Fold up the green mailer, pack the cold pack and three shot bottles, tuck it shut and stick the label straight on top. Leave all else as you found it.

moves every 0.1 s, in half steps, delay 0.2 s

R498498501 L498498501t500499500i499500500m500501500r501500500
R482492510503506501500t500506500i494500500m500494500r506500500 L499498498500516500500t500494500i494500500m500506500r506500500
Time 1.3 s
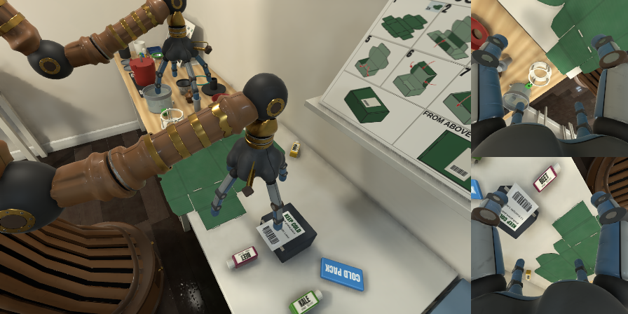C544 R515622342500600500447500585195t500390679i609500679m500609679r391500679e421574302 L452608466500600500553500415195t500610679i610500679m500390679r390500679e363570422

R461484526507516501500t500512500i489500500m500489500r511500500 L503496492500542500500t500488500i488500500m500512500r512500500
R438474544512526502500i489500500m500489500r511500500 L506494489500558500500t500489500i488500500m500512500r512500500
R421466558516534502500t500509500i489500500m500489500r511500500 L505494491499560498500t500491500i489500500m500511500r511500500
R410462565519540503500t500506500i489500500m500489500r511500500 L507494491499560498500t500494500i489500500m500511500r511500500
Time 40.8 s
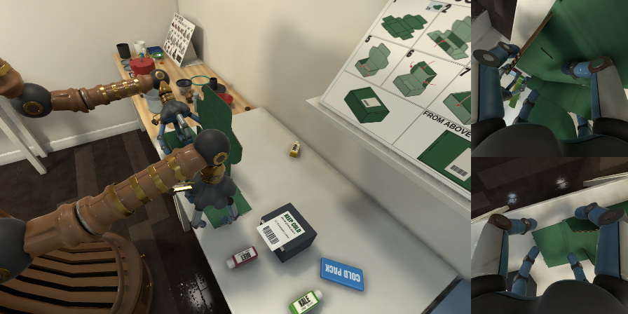C544 R488655348496600505551498586104t500453679i577500679m500577679r453500679e402599292 L456652426543566438469575558073t500544676i586502680m500452679r413506679e340599411

R518494551506470498500i498502500
R496496571511454500500i497504500 Lt500510504i506497498r503492500
R477498578514464503500i497505500 Lt500516506i509494498r505491500
R464500574515484504500i500507500 Lt500518505i509492497
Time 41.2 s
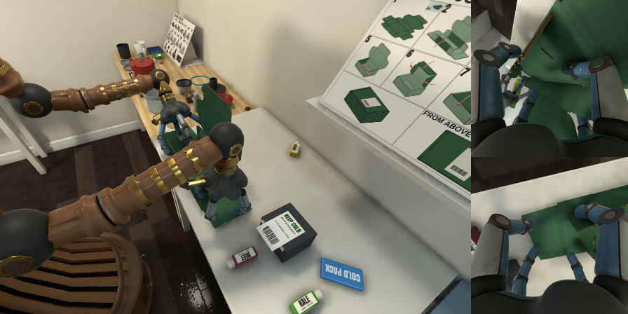C544 R495654356496600506541496591104t500453679i577498679m500577679r453500679e412596295 L456652426543566438468575558073t500544676i585503680m500452679r413506679e340599411

R457498573511496504500i505507500m501502500 Lt500524505i505496499r508491500
R456496569i510506499m504506500 Li498501500r510491500
R468496551i513501499m504510500 Li491505502r513491501
R480498530i512495499m503510500
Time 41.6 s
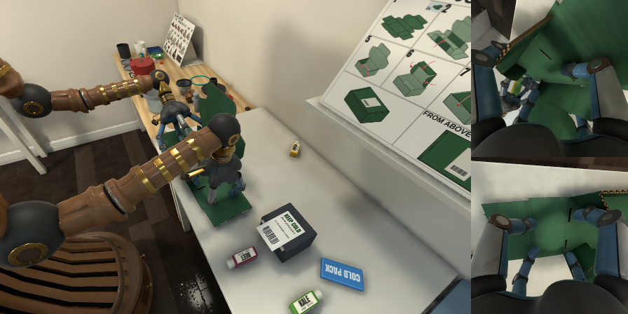C544 R489654373491599514524488596101t500453679i573504679m499573679r453500679e413595298 L456653426543566438468575557070t500541675i596496677m500452679r410501678e340599411

R490500513i508491499m500510499
R500498500i500491500m496508499
R514494477497500499500 Lt500513504i496501501r505503500
R528486453497500497500i488500501m494493500 Lt500519505i493502501r508506500
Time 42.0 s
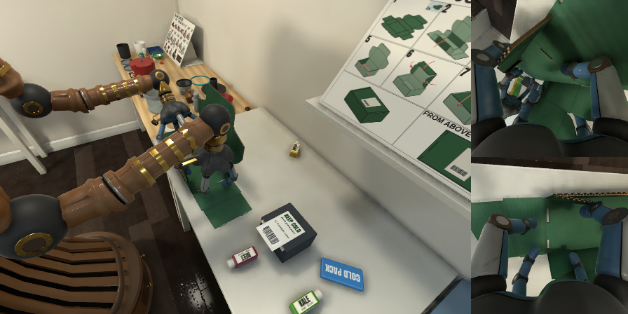C544 R484654380491599514524488596109t500453679i586502678m504582679r453500679e413594301 L456652426543565438468575557071t500543675i593499678m500452679r412498679e340599411

R543480429494500496500i487503500m491487500e516496476 Lt500523505i489503502r511508501
R553480412496500495500i487506500m491487500 Lt500524505i488504502r513508501
R559488409519490489500i492504500m494488500 Lt500524505i487504501
R557498419544480481500i501500500m501499500 L496514495t500524505r513504501
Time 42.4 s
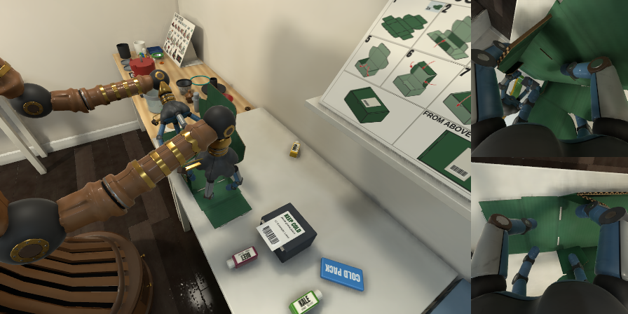C544 R489651371493599512524490597106t500453679i577499679m499578679r453500679e414594298 L456652426543565438468576557071t500543675i592499678m500452679r411500678e340599411

R547500432546480480500i505498500m505504500
R535500450537486484500i507497500m506507500
R519502474520492491500m504506500
hold
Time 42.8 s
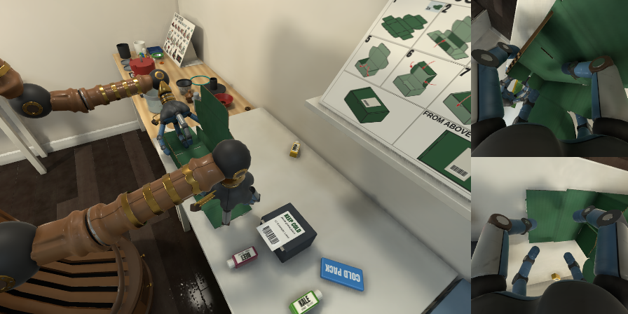C544 R502649355501594535510465593099t500453679i572502679m496571679r453500679e407598288 L456652426543565438469575558074t500546676i586501679m500452679r415504679e340599411

hold
hold
R498498501
hold
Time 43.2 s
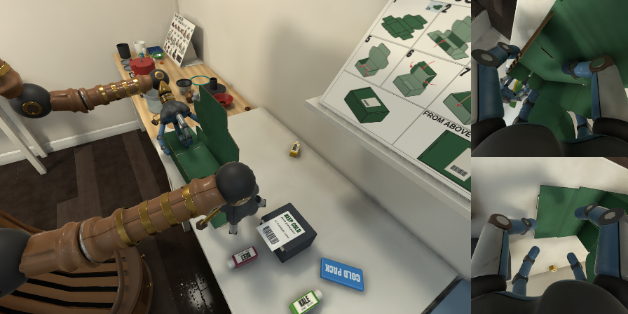C544 R505649352503590544505456590104t500453679i577500679m500577679r453500679e405598286 L456652426543565438469575558074t500545675i586501679m500452679r415504679e339599411

hold
R499500503
hold
hold
hold
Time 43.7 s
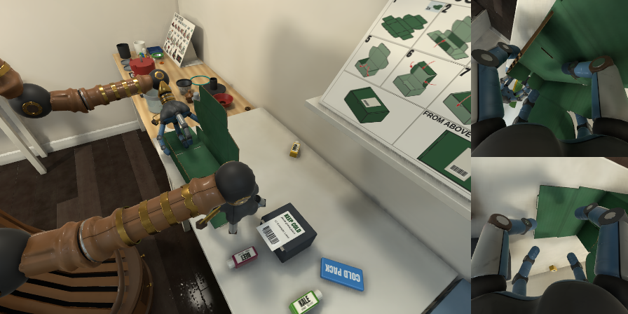C544 R505649352503590543506456590104t500453679i577500679m500577679r453500679e405598286 L456652426543565438469575558074t500545675i586501679m500452679r415504679e339599411

Lt500511505i505500500r500493499
Lt500512505i507500500r499491499
Lt500514505i507500500r499491499
Lt500520505i503501500r503493499
Lt500524505i497501500r507496500
Li493502500r511500501
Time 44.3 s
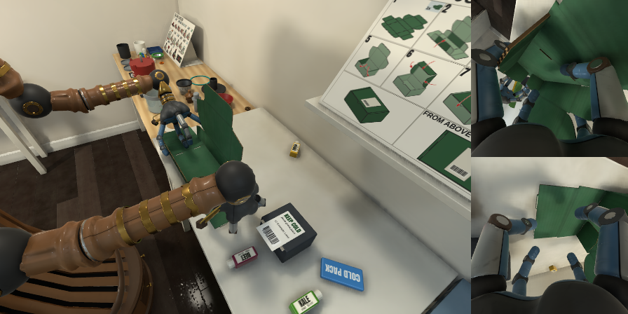C544 R505650352503590543506457590104t500453679i577500679m500577679r453500679e405598286 L456653426543566438468575558070t500541675i593501679m500452679r411498678e339599411

hold
hold
Lt500515505i494498501r504505502
Lt500519505i491496501r505507502
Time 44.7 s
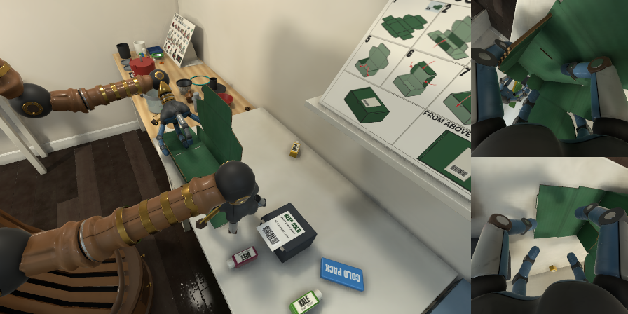C544 R505649352503590543506456590104t500453679i577500679m500577679r453500679e405598286 L456652426543565438468575558072t500543675i591503679m500452679r413497678e339599411

Lt500522505i489495501r507508502
Lt500524505i487496501r510507501
Lr512504501
Lr511501501
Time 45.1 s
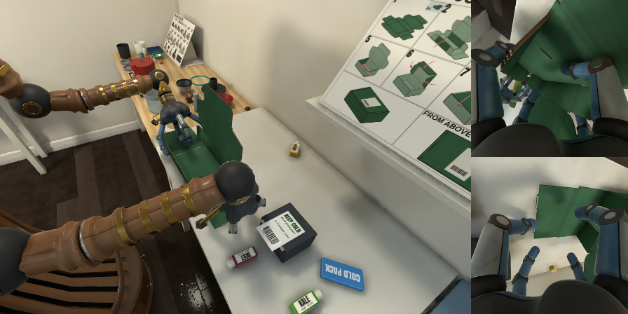C544 R505649352503590543506456590104t500453679i577500679m500577679r453500679e405598286 L456652426543565438469575558072t500543675i589501679m500452679r412502679e339599411

hold
hold
hold
hold
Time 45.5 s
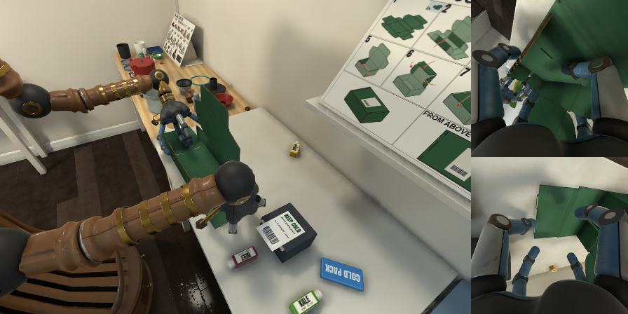C544 R505649352503590543506456590104t500453679i577500679m500577679r453500679e405598286 L456652426543565438469575558073t500544676i585500679m500452679r414503680e339599411

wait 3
Lt500511504i507500500r501496499
Lt500516505i509500499r500493498
Lt500519505i511500498r499492498
Lt500523505i510501498r502492498
Li506501500r507495500
Lt500524505i500501501r512499501
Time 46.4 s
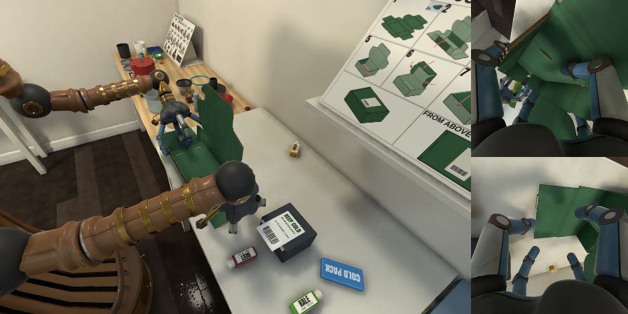C544 R505649352503590543506457590104t500453679i577500679m500577679r453500679e405598286 L456652426543565438469575558071t500542675i594500678m500452679r411498678e339599411

hold
hold
hold
hold
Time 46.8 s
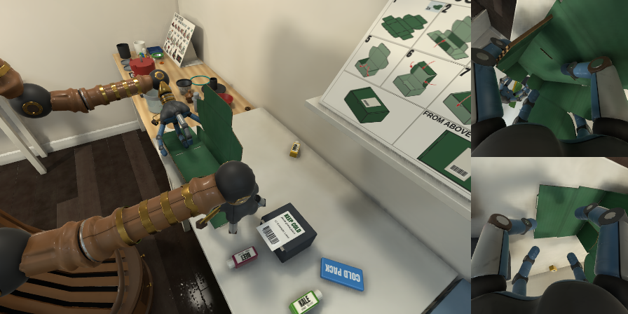C544 R505649352503590543506456590104t500453679i577500679m500577679r453500679e405598286 L456652426543565438468575558072t500544675i598501678m500452679r413497678e339599411

hold
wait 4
Lt500511504i497498501r501504501
Lt500517505i494497501r502507502
Lt500520505i492496501r504509502
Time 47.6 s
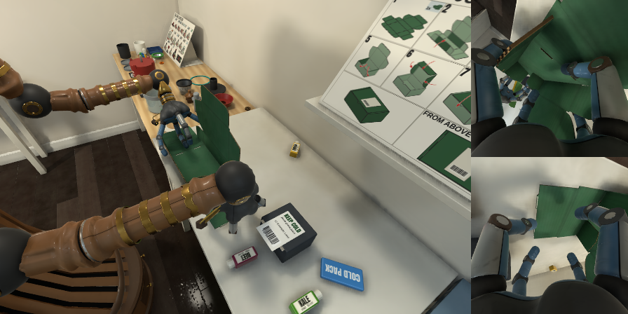C544 R505649352503590543506456590104t500453679i577500679m500577679r453500679e405598286 L456652426543565438469576557072t500544675i597501678m500452679r414497678e339599411

Lt500524505i491497501r506509502
Lr510506501
Li495500501r513502501
hold
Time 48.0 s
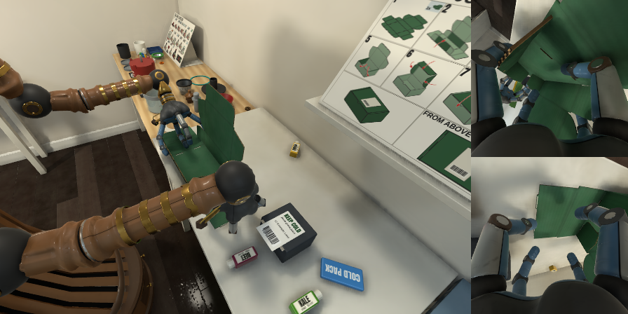C544 R505649352503590543506456590104t500453679i577500679m500577679r453500679e405598286 L456652426543565438469576558072t500544676i592499679m500452679r411504679e339599411

hold
hold
hold
hold
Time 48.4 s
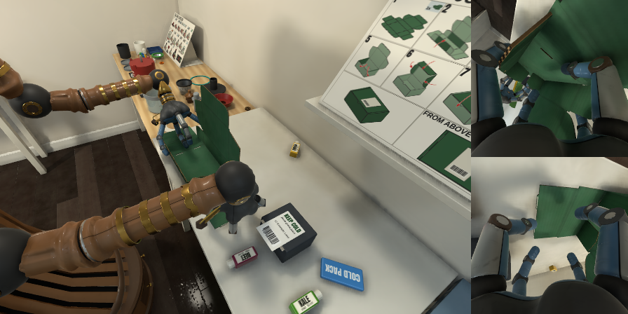C544 R505649352503590543506456590104t500453679i577500679m500577679r453500679e405598286 L456652426543565438469575558073t500544676i592499679m500452679r415504679e339599411

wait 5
R500510500i495500500m500495500 L498514496493500503500
R500520500i489500500m500489500 L499514498491500508500
R498524501i488500500m500488500 L502514499491500510500
R497524503i488500500m500488500 L501514497491500508500
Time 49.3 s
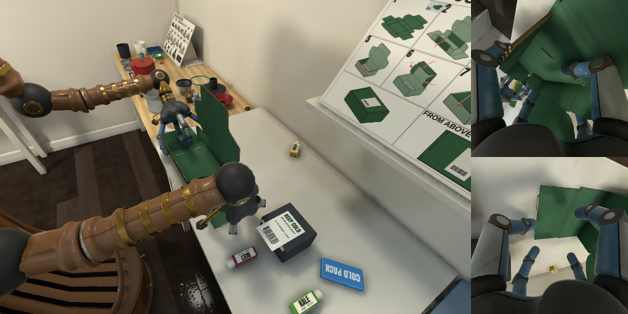C544 R505651352503590543506457590102t500453679i575500679m500575679r453500679e405598286 L456652426542565437468576557073t500544676i592500679m500452679r416504680e340599412

R489514516i488500500m500488500 L499514498
R483504527i488500500m500488500 L497514497494502502500
R487502521i488500500m500488500
Rt500499500i493500500m500493500
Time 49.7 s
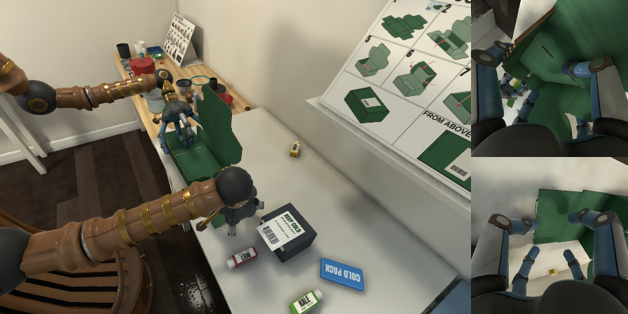C544 R504655354503590543506457590087t500454678i560500679m500560679r453500679e405599287 L457652426539565435464576554073t500544676i592500679m500452679r416503680e343598414

R492504508t500506499i495500499m500495499r508500498
Rt500513496i488500496m500488496r518500494
Rt500519494i481500493m500480493r525500491
R490504511t500518494i485500494m500484494r517500493
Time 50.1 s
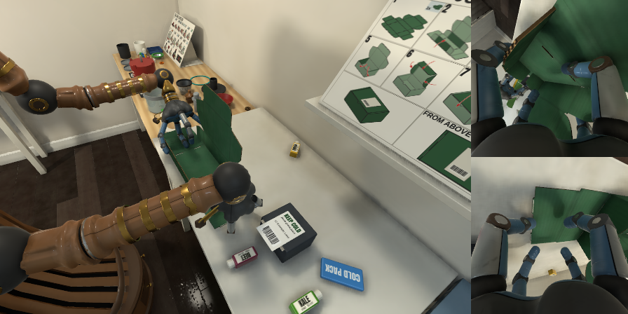C544 R504654355504591542505458590080t500451679i551500678m500551678r456500678e404599287 L457652426539565435464576554073t500545676i592500679m500452679r416504680e343598414

R489502516t500514495i495500498m500495498r505500498 L498514494496500500500
Rt500497502i511500506m500512506r478500508
Rt500496502 L498516490
R491500510m500510505r481500506
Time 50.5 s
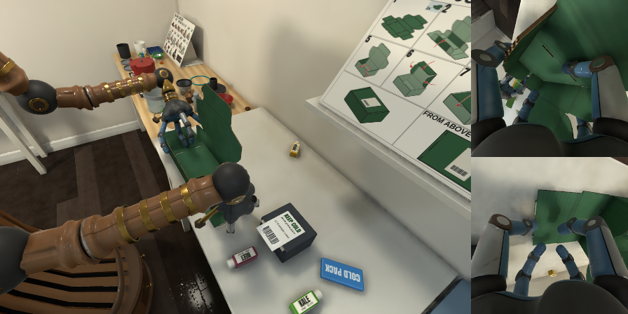C544 R503655355504591542505458591060t500455677i536500673m500535673r475500671e404599287 L457652427539566436463575555074t500546676i592500679m500452679r416505680e343598414

hold
hold
R491506508
R489506509t500502500
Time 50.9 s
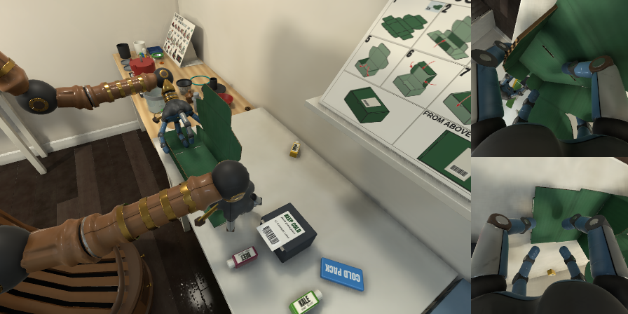C544 R503654356504591542505458591077t500450679i547500679m500547679r453500679e404599288 L457652427539566435463575555074t500546676i592500679m500452679r416505680e343597414

R489506509t500503500
R489506509
Rt500504499
Rt500505499
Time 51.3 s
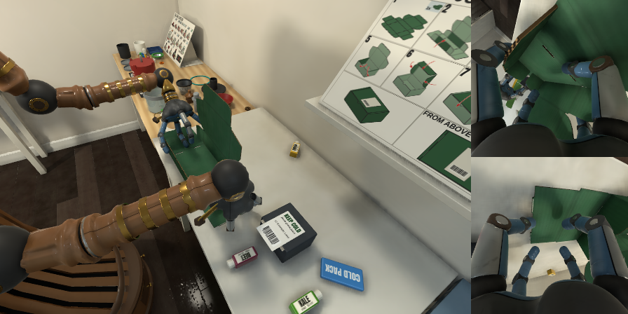C544 R503654356504591542504458591078t500450680i547500679m500547679r453500679e404599288 L457652427539566436463575555074t500546676i592500679m500452679r416505680e343598414

Rt500506499
R490496507506502504500t500507499
R490484507509502507500
R494472502523502514500t500509498
R498464501538502523500t500511497
R498462501548502530500t500513497
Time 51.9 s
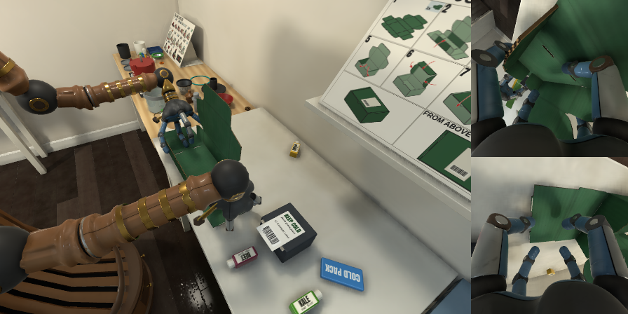C544 R503653356503590544505456590080t500448680i547500679m500547679r453500679e404599287 L457652427539566436463575555074t500546676i592500679m500452679r416505680e343598414

R497462503553500532500t500515496
R493466509555500533500t500515496
R490470517555502531500t500512497
R495470509549504527500t500497501
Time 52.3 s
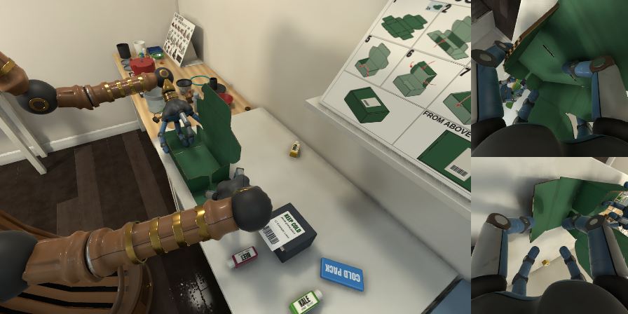C544 R503643354488573567515434574077t500451679i547500679m500547679r453500679e410597284 L457652427538566436463575555075t500547676i592500679m500452679r416506679e343597414

R494472507540502522500t500492502
R491476515525500513500
R484476524511500506500t500495501
R473464533499504503500
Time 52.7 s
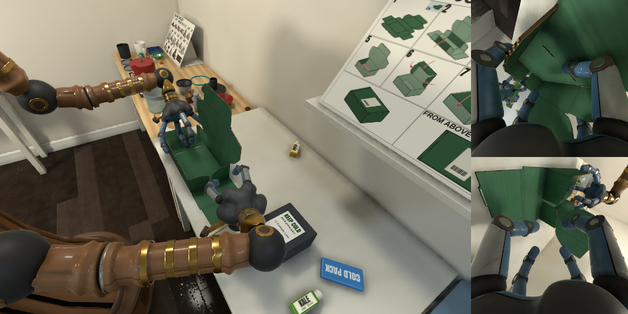C544 R501636358476542588531418548070t500457678i547500679m500547679r453500679e415595284 L457652427539566435463575555074t500546676i592500679m500452679r416505680e343598414

R465454541490506502500
R463454546487508501500
R462464549487508501500
R459474550485510500500
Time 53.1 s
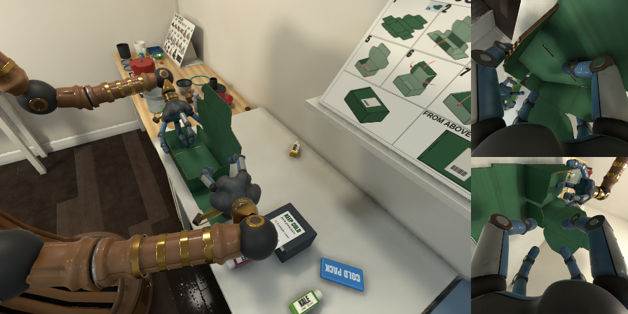C544 R496629365477541588535419547075t500453679i547500679m500547679r453500679e409597285 L457652427539566436463575555074t500546676i592500679m500452679r416505680e343598414

R460480550485510500500
R461488547487508501500
R471494534489506500500
R501500493482496503500
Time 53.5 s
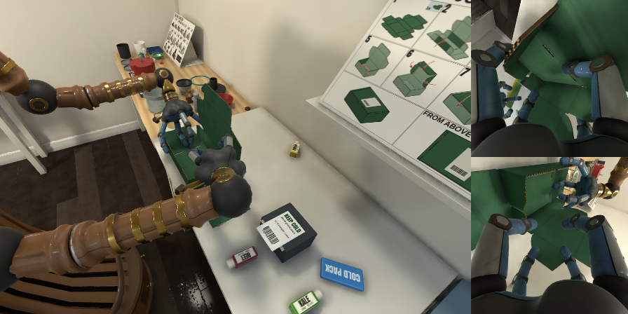C544 R488623376484551584539425553075t500453679i547500679m500547679r453500679e400600288 L457652427539566435463575555074t500546676i592500679m500452679r416505680e343598414

R532506447473484509500
R554510418468478512500
R561512409464476511500
R558516407463482505500e598458484
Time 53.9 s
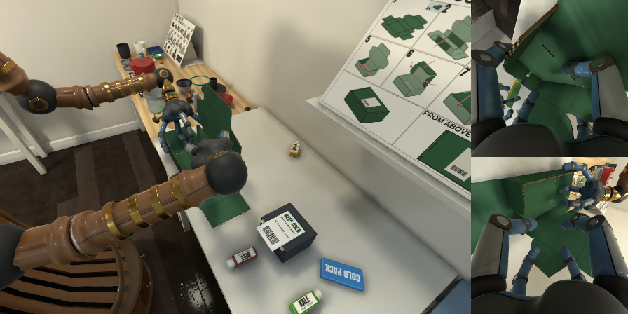C544 R487623375480562576539434564075t500453679i547500679m500547679r453500679e404599288 L457652427539566435463575555074t500546676i592499679m500452679r416505680e343597414

R554524409464488498500
R549534411467494490500
R545542422472498486500
R532550443474500485500
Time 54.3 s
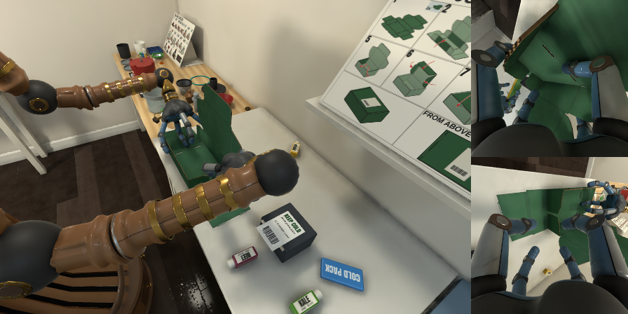C544 R500628355469578554532455583075t500453679i547500679m500547679r453500679e423591286 L457652427539566436463575555074t500546676i592500679m500452679r416505680e343598414

R520548465479500487500
R510530483488500492500
R502508495494500496500
hold
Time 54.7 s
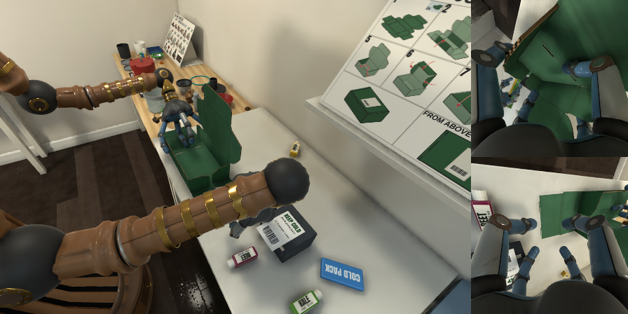C544 R507639341476589539528467590075t500453679i547500679m500547679r453500679e425590283 L457652427539566436463575555074t500546676i592500679m500452679r416505680e343598414

R498500501
hold
hold
R489518524505494481500
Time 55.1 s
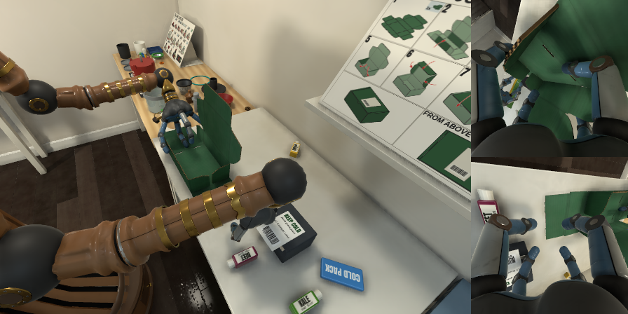C544 R508640341478590537527469591075t500453679i547500679m500547679r453500679e425590283 L457652427539566436463575555074t500546676i592500679m500452679r416505680e343598414

R479538548509488461500
R470546557510488457500
R476540550509490461500
R487534530507494475500
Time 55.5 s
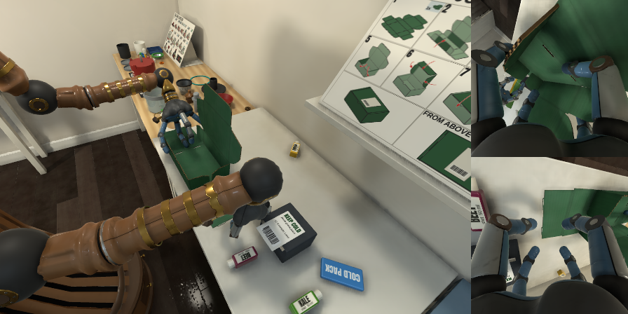C544 R506645347492591540516461591075t500453679i547500679m500547679r453500679e417594284 L457652427539566436463575555074t500546676i592500679m500452679r416505680e343598414

R496530511
R498526501
R496524502
R489514516
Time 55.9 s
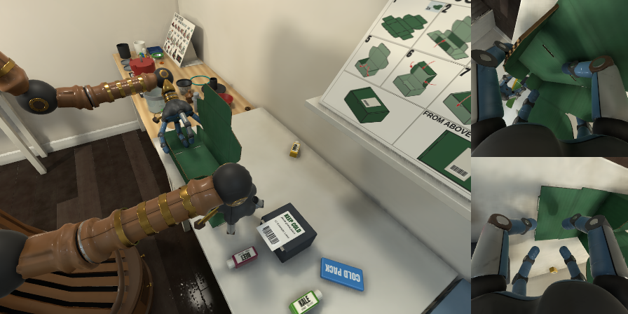C544 R504652353503590543507456590075t500453679i547500679m500547679r453500679e404599285 L457652427539566435463575555074t500546676i592500679m500452679r416505680e343598414

R483504527
R487502521
R491504510
Rt500503500
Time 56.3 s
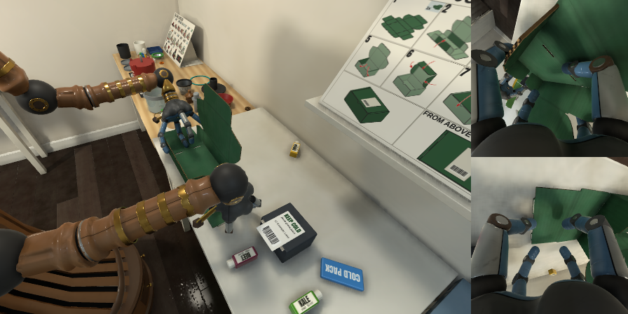C544 R502654355504590543506457590077t500451679i547500679m500547679r453500679e403599286 L457652427539566436463575555074t500546676i592500679m500452679r416505680e343598414

hold
R492504506t500504500
R492494506
R493484505509502505500t500505500
R498472501523502514500
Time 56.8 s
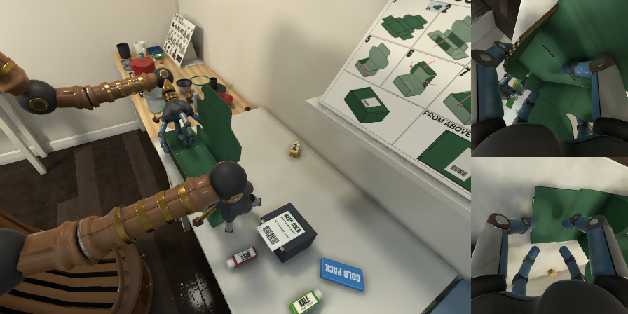C544 R502654355504590542506457590077t500450679i547500679m500547679r453500679e403599286 L457652427539566436463575555074t500546676i592500679m500452679r416505680e343598414

R498464496537500521500t500509498
R498460496547500528500t500511497
R498460501553500532500t500512497
R495464509555502533500t500513497
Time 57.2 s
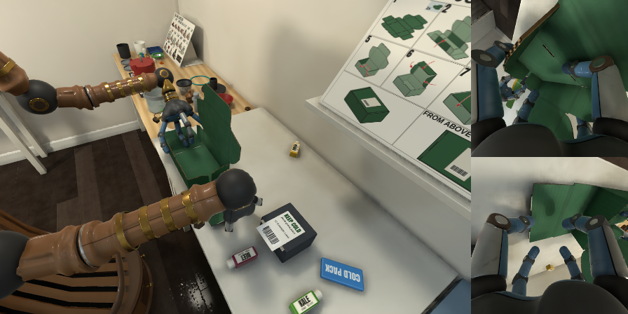C544 R502649355497584554510446584081t500446681i547500679m500547679r453500679e405598285 L457652427538566435463575555075t500546676i592500679m500452679r416505680e343598414

R491470515555502531500t500511497
R489476520549502527500t500506499
R490478517540502522500t500499501
R490476517525502513500t500494502
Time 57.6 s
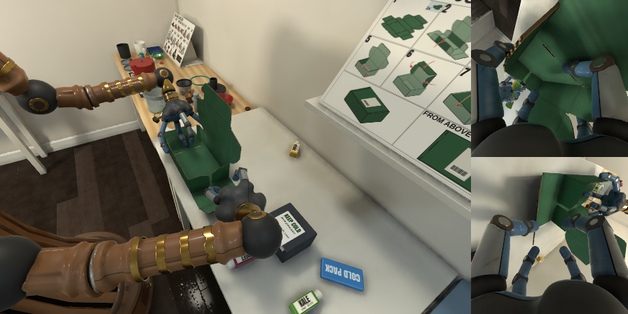C544 R502639355481557580525424560068t500460677i547500679m500547679r453500679e413596282 L457652427539566436463575555075t500547676i592500679m500452679r416505680e343597414

R485474522511502506500t500493502
R475464533501504502500t500494501
R469452539492506501500
R463454546487508501500
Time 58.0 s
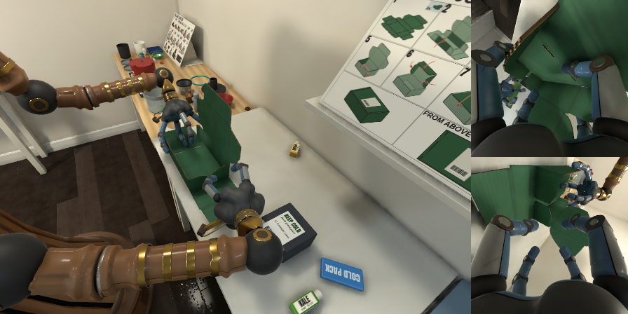C544 R499634360476538589534417544072t500456679i547500679m500547679r453500679e413596283 L457652427539566436463575555075t500546676i592500679m500452679r416505680e343598414

R460462550487508501500
R459474550486508502500
R460482550485510500500
R463488546488508498500
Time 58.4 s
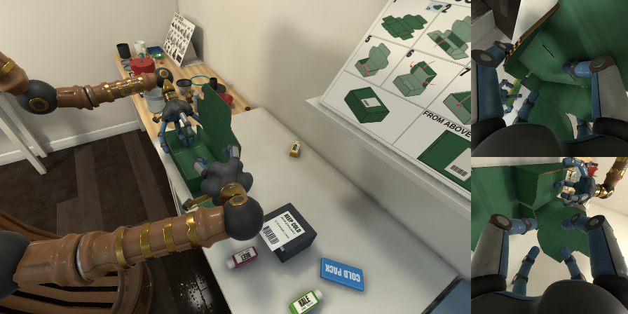C544 R492625370481546587538422549075t500453679i547500679m500547679r453500679e404599285 L457652427539566436463575555075t500546676i592500679m500452679r416505680e343598414

R471494534489506500500
R501502493481496506500
R531506450473484509500
R551508421466476512500e611464485
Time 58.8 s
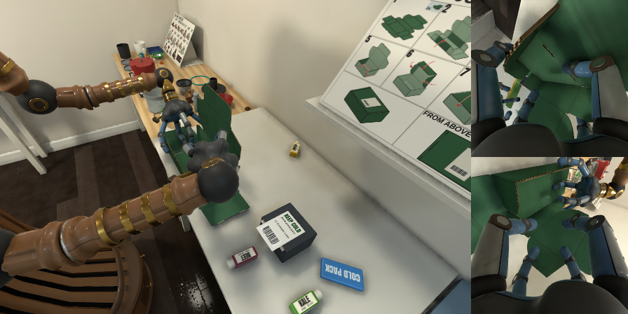C544 R484622379487555583541427555075t500453679i547500679m500547679r453500679e397601287 L457652427539566436463575555075t500546676i592500679m500452679r416505680e343598414

R555512411462476512500e618454482
R557518406463482505500
R551524411466488497500
R547534417469494489500
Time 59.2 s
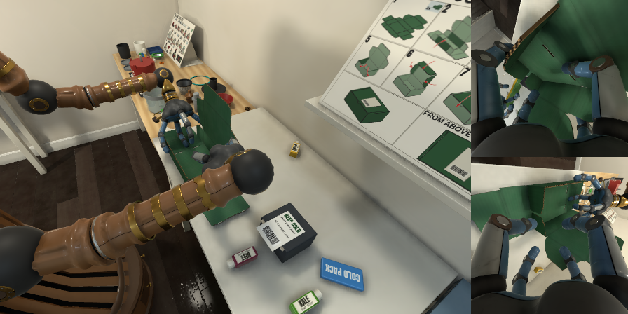C544 R493625364472571565537446576075t500453679i547500679m500547679r453500679e416594285 L457652427539566436463575555075t500546676i592500679m500452679r416505680e343598414

R544544425470498487500
R532550443475500487500
R519548463479500487500
R508530483
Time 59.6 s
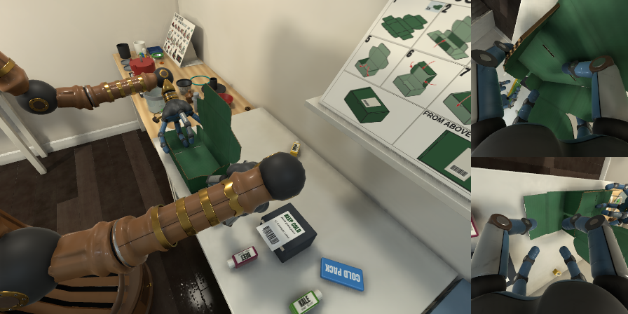C544 R504633346473585546530462588075t500453679i547500679m500547679r453500679e425590282 L457652427539566436463575555075t500546676i592500679m500452679r416505680e343598414

hold
R499500498497500499500
hold
R497502503500500496500
